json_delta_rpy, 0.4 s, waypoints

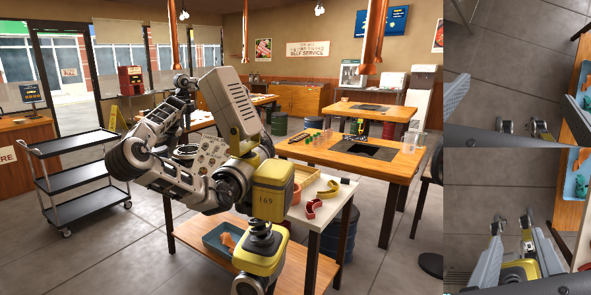R 381 -130 478, 0 0 -100, 0 -100 0, 36. L 319 140 457, 49 -9 -87, -17 -98 0, 110. Base. Camera -304 860 798, 43 -84 -33, -89 -45 -3

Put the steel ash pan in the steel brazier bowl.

{"right": {"position": {"x": 0.3, "y": -0.8, "z": -0.2}, "rotation": {"roll": 0.0, "pitch": 0.1, "yaw": 0.0}}, "left": {"position": {"x": 0.7, "y": -1.5, "z": 0.2}}, "base": {"forward": 109.4, "left": -7.0, "turn_left": -7.6}}
